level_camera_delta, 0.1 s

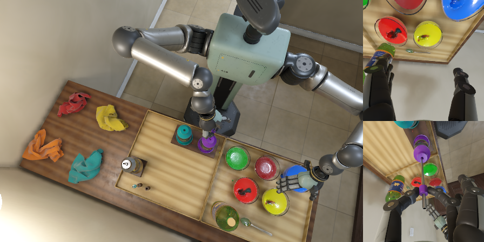R 132 831 183, 28 93 -22, 64 -1 77, 10, tips 0 -15 144, 23 78 145, 0 13 146, -23 78 145. L 508 949 -73, -16 87 -47, 95 0 -33, 126, tips 0 75 145, 23 -74 147, 0 -74 146, -23 -74 147. Base. Camera 1232, -1 96 27, 100 1 0

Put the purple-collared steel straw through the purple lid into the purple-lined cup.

R500503498501500499490t500514493i500500500m500477489r500500500 L500500500500500500499t500499500i500500500m500500500r500501500 B500500500
